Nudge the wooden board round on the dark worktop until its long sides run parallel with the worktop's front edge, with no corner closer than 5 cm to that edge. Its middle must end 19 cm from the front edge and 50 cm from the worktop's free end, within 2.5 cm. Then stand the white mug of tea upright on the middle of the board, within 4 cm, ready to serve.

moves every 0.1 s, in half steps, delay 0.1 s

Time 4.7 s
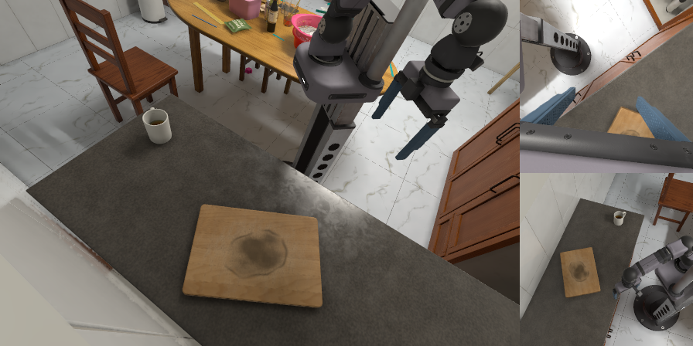C557 R597617355500600500517500401128e584536430

hold
R500504500
R500516500e500516500
R500532500e500534500
R500546500e500542500
R500550500e500542500
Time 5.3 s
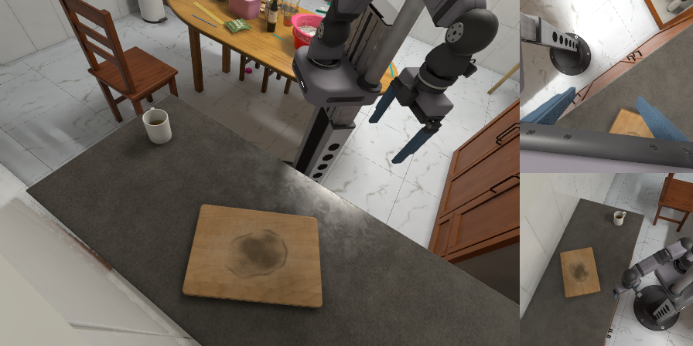C557 R597622356500600500517500401128e584539430

R500548500e500542500
R500542500e500542500
R500540500e500542500
R500542500e500542500
R500542500e500542500
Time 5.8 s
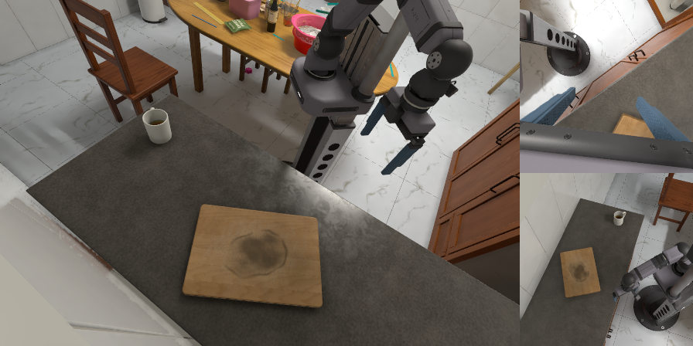C557 R597635355500600500517500401128e584551430

R500534500e500540500
R500518500e499532503
hold
hold
hold
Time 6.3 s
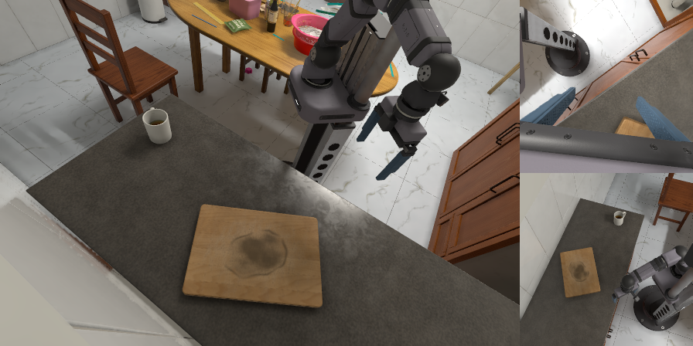C557 R597641355500600500517500401128e584560430

hold
hold
R487508475494492499500
R474516450489482497500
R465522437486476497500
R463520433483472499500
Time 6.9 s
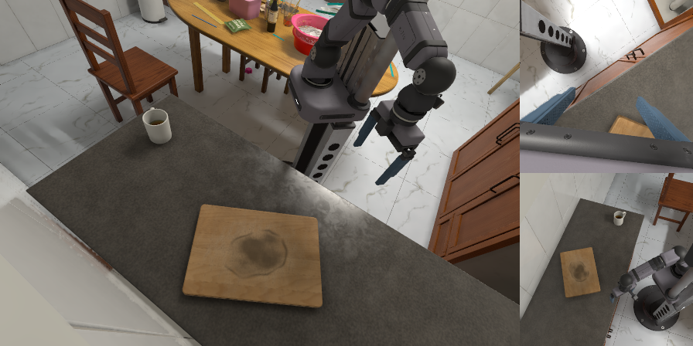C557 R595643350501600496523496403128e583561428

R464520435481470500500
R468518437478470499500
R470516441479470501500
R469518446480472503500
R472516447480472503500
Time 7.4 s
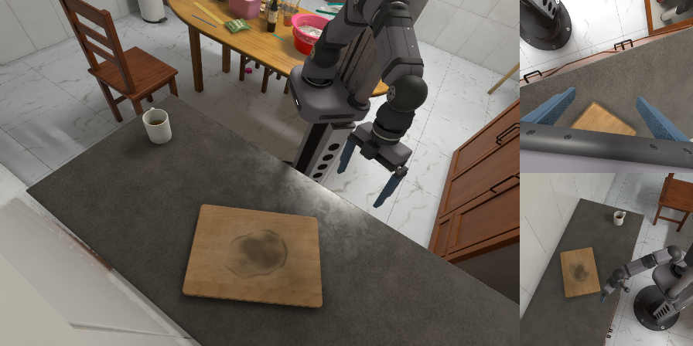C557 R584648331506597478552479417128e579565421

R473516449479472504500
R474516450477472505500
R475516452477472505500
R474514450478472507500
R474514450479472508500
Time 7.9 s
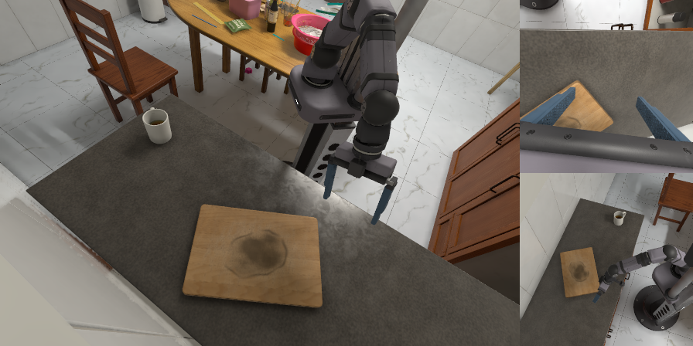C557 R577653317510592462572467440128e575568418

R474514450479474508500
R475514452478474509500
R475514452478474509500
R475514452476476510500
R472516451477476512500
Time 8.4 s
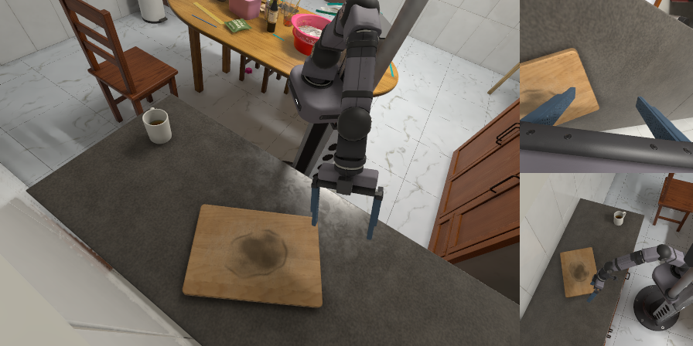C557 R571656305514584448586464465128e571572413

R472516451478476514500
R473514449476476515500
R474514448475478516500
R472516447475478516500
R471516445476478515500
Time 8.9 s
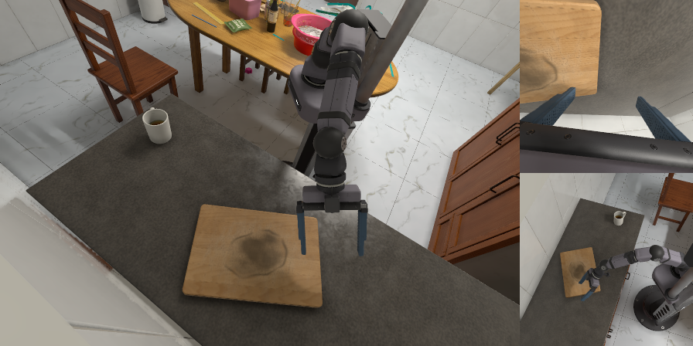C557 R563661291517574435595471493128e566579407

R468516442476480518500
R469518439474480519500
R467518436474482519500
R462520432476482518500
R468518437479486515500
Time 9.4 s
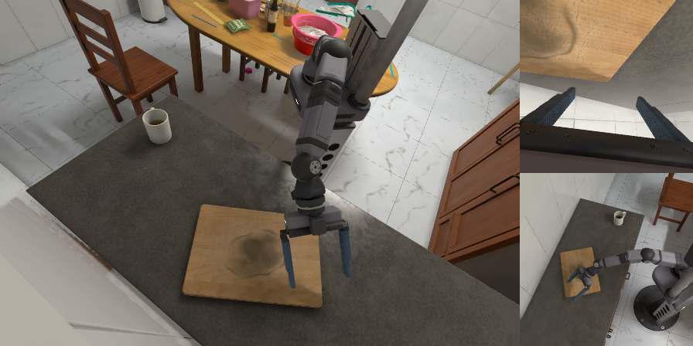C557 R554666275520561423598488516128e559595398

R474516448482490513500
R484508467488494507500
R494502487
hold
hold
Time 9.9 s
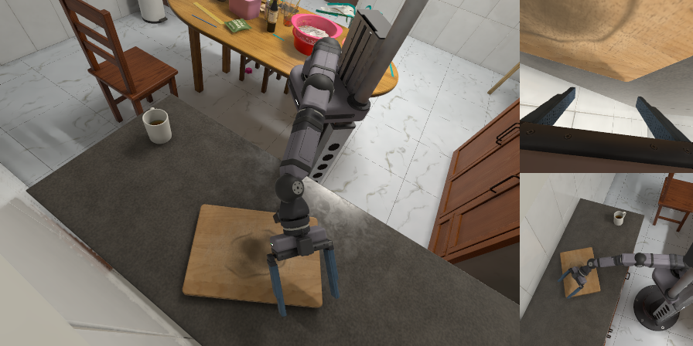C557 R548669264522552418597500526128e555615393

hold
hold
R500518500
R499536498
R499550498
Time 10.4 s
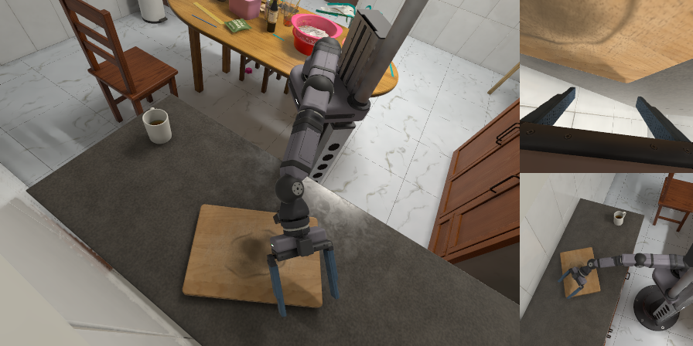C557 R548672264522553418597500526128e555616393

R497548499498500501500
R492536505
R482518513503502501500
R469510526511508503500
R451506538517512504500
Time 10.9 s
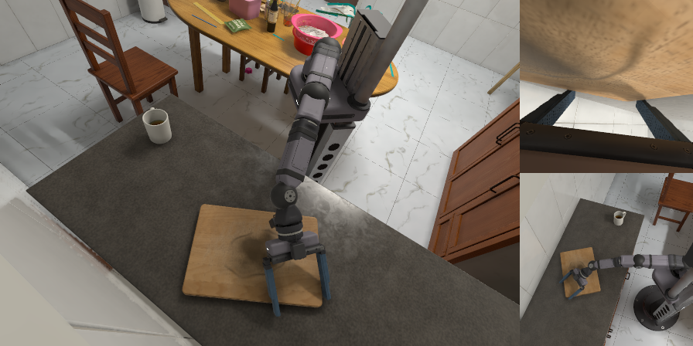C557 R547681265521554418597500525128e555621393

R439506545521516503500
R435506547524518504500
R441506549525518503500
R441506549524518501500
R441504549524518501500
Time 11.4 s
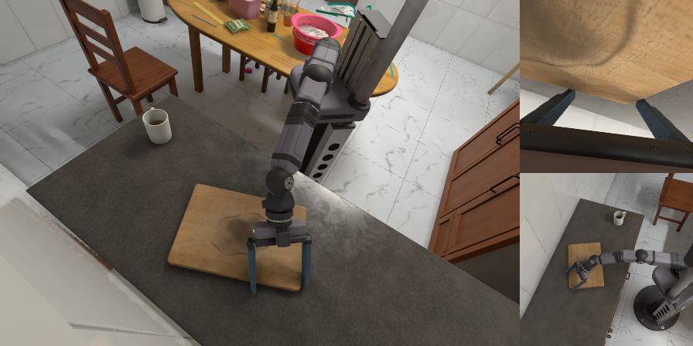C557 R531682277507570429599500510128e552609396

R444504549524518501500
R446502550523518500500
R447502552522518501500
R455502545519514500500
R469502533513510499500
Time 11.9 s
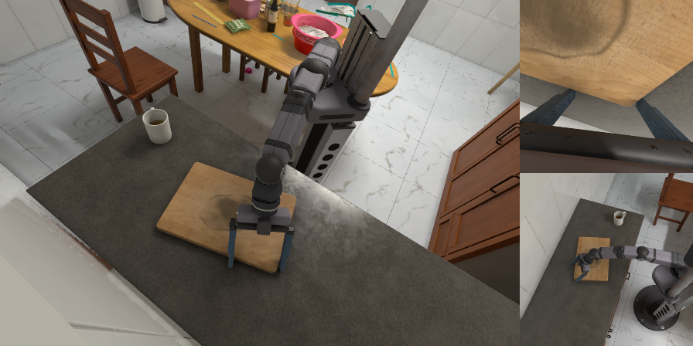C557 R516682292496585447600500493128e549606398

R483500518509506499500
R493500507
hold
hold
R502496492
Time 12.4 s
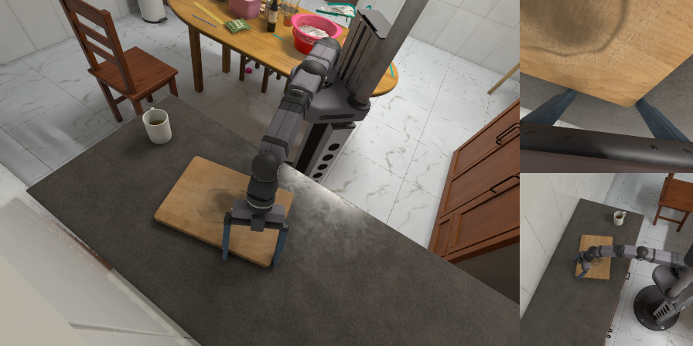C557 R514682294495587450600500490128e548608398

R505490485
R506468482497502499500
R500448488496504500500
R475438501497508502500
R446444512495512503500
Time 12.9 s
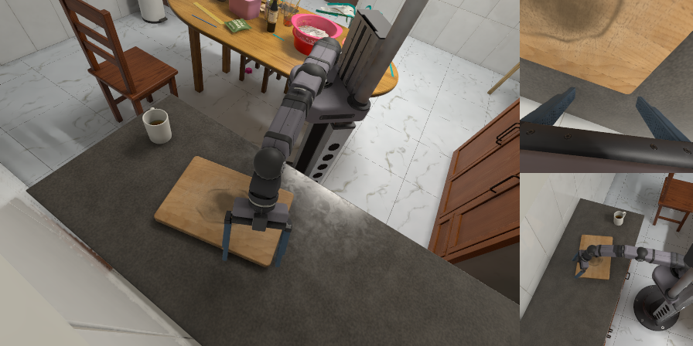C557 R512673292493586449599501487128e548609397

R423466520492514503500
R414488525491516501500
R408500527489518502500
R407504525490518504500
R407506525490518504500
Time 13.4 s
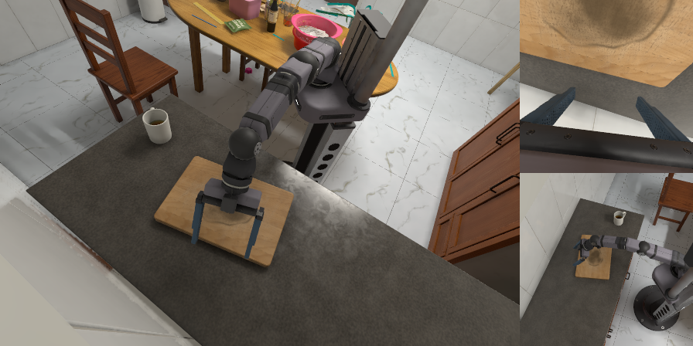C557 R491668298484581444596501473128e542604402

R410508526492516503500
R424504522494512501500
R444504516494506501500
R469502507
R489500502500502500500
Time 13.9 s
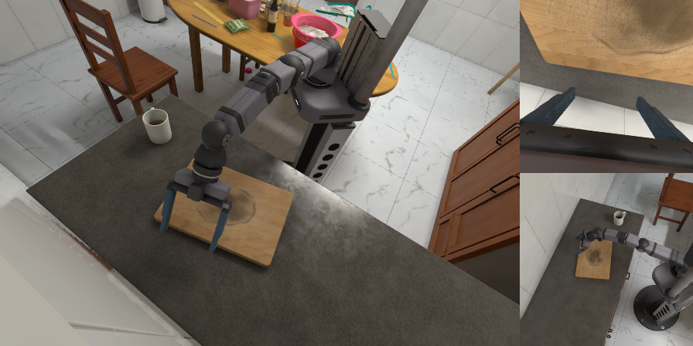C557 R471670303476577441593500463128e534610405

hold
hold
R494514501498500501500
R488532503497500502500
R486546504
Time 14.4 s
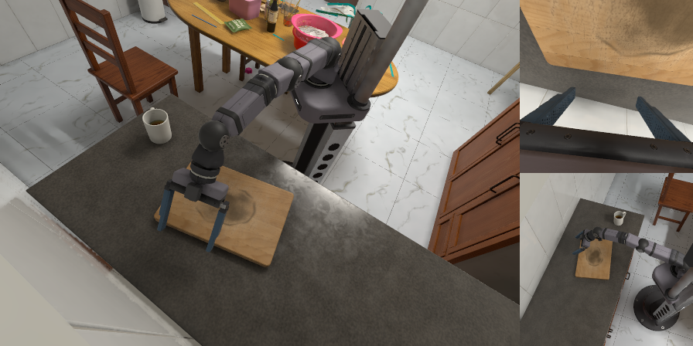C557 R470672304476577441593500462128e533612406

R490548504
R499540510
R504526518502502499500
R506512532510506496500
R509506544516510492500
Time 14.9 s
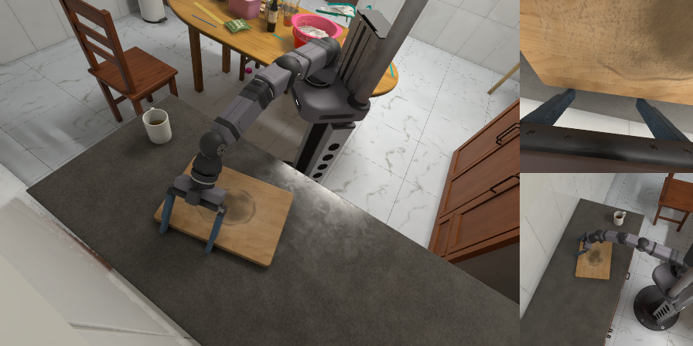C557 R469682307475578442592500461128e533612406

R512506556521514489500
R515504566525518487500
R519504568527520486500
R519504564525518484500
R518504555522514486500
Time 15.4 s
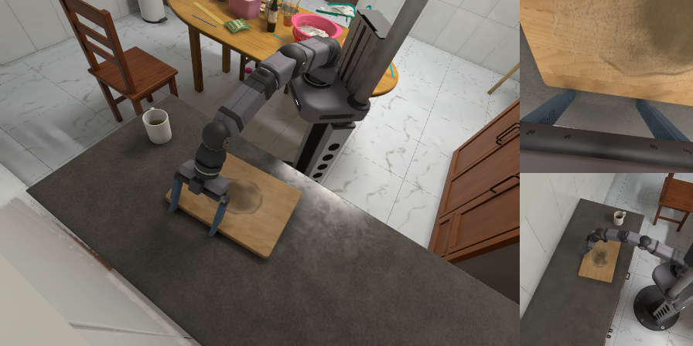C557 R472683322477590463585500448128e534604408

R514502541515512490500
R510502524508506495500
R505500508503502498500
hold
hold
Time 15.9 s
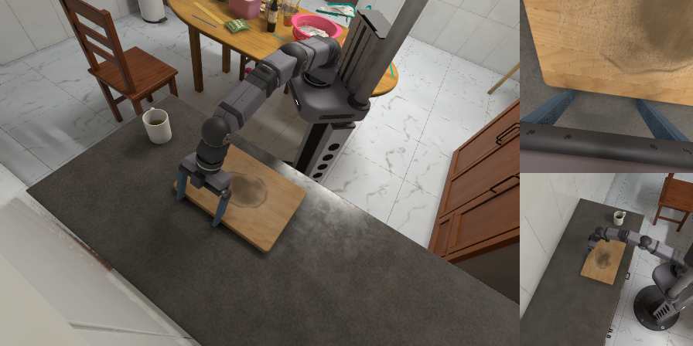C557 R474683330481595473582500442128e534603408

R495496492
R489486486
R486458492498498501500
R483434511
R477424538498494501500
